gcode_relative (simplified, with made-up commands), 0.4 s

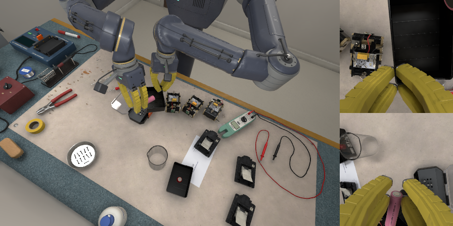R 682 42 176, 18 26 -95, -36 -88 -31, 14. L 525 56 116, 16 0 -99, 60 -79 10, 0. Camera 926 233 660, -49 -14 -86, -42 91 8

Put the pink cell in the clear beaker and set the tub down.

T1 G91 G1 X29.5 Y37.2 Z1.3 A1.1 B-13.6 C16.9 S7.8
